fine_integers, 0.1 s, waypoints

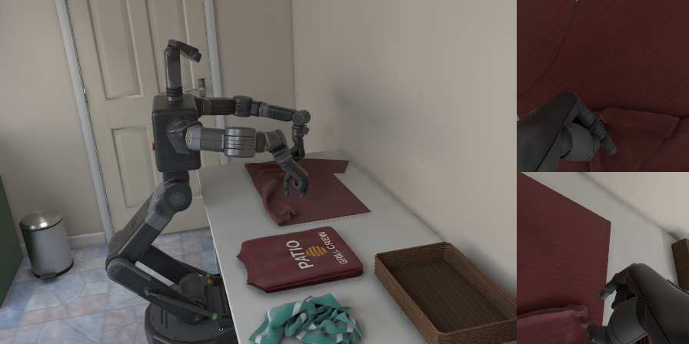R 411 -282 896, -20 0 -98, 92 -35 -19, 25, tips 15 19 125, 15 74 126, 6 43 75, -10 40 66, -22 39 60. L 484 162 848, -77 0 -64, -64 -1 77, 0, tips 10 -57 117, 21 -27 114, 6 -46 63, -10 -43 56, -22 -42 51. Base. Camera 22 -1891 1667, 15 91 -38, 98 -18 -7
41068,-28174,89591,-24734,-17199,2482,2457,1533,1908,12480,1537,7396,12555,609,4333,7465,-992,4027,6636,-2157,3897,5999,48423,16156,84755,17110,-16926,-7928,0,965,-5661,11702,2134,-2679,11382,632,-4633,6267,-1003,-4304,5587,-2185,-4167,5104,0,0,0

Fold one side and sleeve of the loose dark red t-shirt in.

41026,-28545,88912,-23570,-18667,2477,2491,1518,1919,12480,1519,7414,12555,604,4343,7403,-998,3957,6631,-2097,3901,5936,48409,16143,84758,17105,-16924,-7932,0,1824,-6956,11029,2253,-2301,11107,637,-4457,6341,-994,-4262,5584,-2145,-4156,5121,16,-1,0
